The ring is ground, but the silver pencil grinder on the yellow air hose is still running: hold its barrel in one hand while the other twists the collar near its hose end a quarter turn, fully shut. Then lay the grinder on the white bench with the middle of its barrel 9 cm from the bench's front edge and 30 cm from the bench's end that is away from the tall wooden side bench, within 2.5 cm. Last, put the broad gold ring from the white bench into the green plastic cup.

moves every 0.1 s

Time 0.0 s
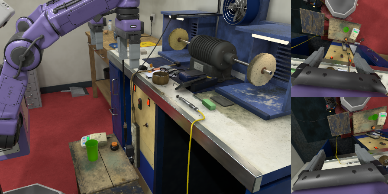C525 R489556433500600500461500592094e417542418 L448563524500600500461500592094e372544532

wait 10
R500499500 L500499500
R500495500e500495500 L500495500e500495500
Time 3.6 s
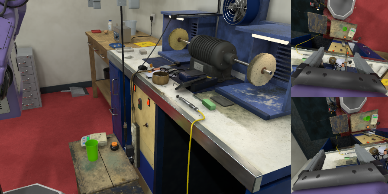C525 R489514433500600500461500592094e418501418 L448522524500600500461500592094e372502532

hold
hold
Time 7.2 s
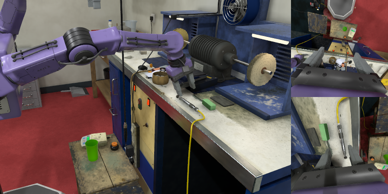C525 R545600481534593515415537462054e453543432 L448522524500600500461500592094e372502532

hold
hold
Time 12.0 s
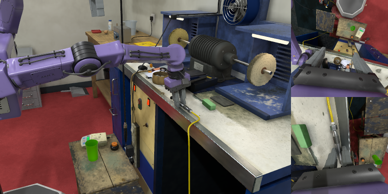C525 R539614479517598508411519458019e454554438 L453532516511599490458514590087e367500533

R497502498 L532544461484493481500
R498501499 L533542461484493481496
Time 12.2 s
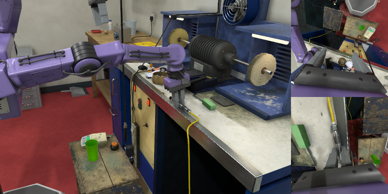C525 R538614479516598507411518458015e454554438 L458539510521596482457526586082e365499532

R498497499 L533539463483493480500
R496491500 L532537464483493480495
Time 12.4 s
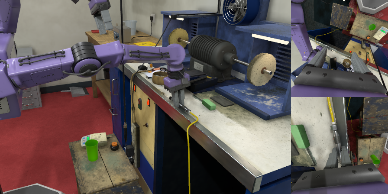C525 R538614479515599507411517458015e454554438 L463545503531592475457537582078e364499532

R491480501501502500500 L531534466483493480500
R485469502501506500500 L529531468483493481495
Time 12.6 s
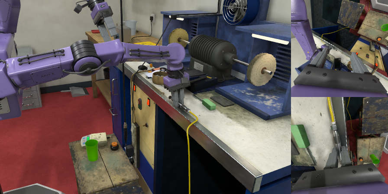C525 R537613479515599507411517458015e454551437 L469551498541585468458549576073e364498532

R478462502502511501500 L528528470483493481500
R473459502503517501500e487450485 L527526471483493481495
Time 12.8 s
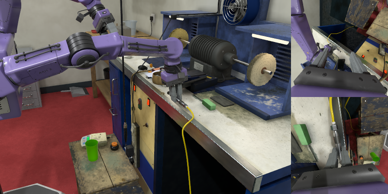C525 R534607479516598507409517463015e453544434 L473556493551577462461560570068e365499533

R471461503503521502500 L526524474483493481500
R469464503504524502500 L525522475483493481496
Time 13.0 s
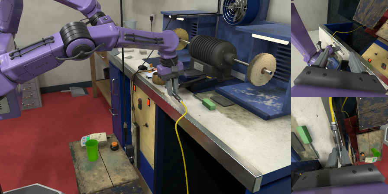C525 R530601480516598508405517473015e450536431 L477560488559568457465570563063e367500536

R468467503504525502500 L523520478483493481500
R467468503505526502500 L521519480483493481495
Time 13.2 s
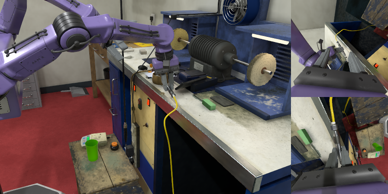C525 R525595481516598508402517486015e447530429 L481563484567558454471578555059e371503540

R467467503505526502500 L519517483483493481500
R467466503505527501500 L517516485483493481495
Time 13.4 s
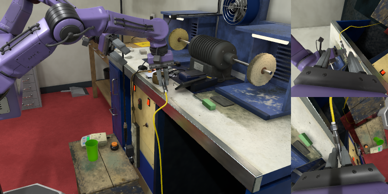C525 R520591481517598508401517501015e444524427 L484566481574547451477585547054e377508547

R468465504504526501500 L515514488483493481500
R468465504504526501500 L513513490483493481496
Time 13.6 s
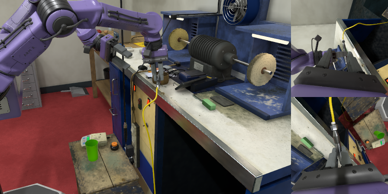C525 R515585482518598508403516515015e440519425 L487569479580534451484591538049e384516555

R469466504504525500500 L511511493483493481500
R471467503504524500500 L509510495484493482495
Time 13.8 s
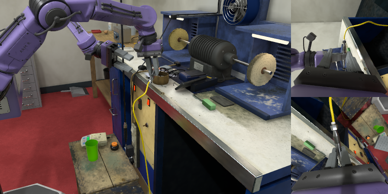C525 R510580482519598508406516529015e436514424 L489571477584522451492595530045e389526561

R476473502504520500500 L506508497486495485500
R482480501503515500500 L503506497490496489500
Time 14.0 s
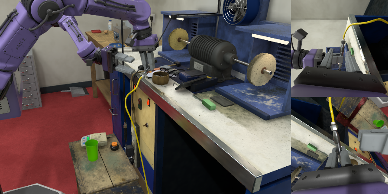C525 R506575483520598508410515541015e432511424 L490572477588510453500598522040e394536564

R489488501
L500502499497499497500
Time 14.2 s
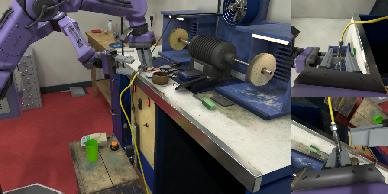C525 R504573483521598508413515547015e430509423 L490573477589504454504598517040e395540565

hold
hold
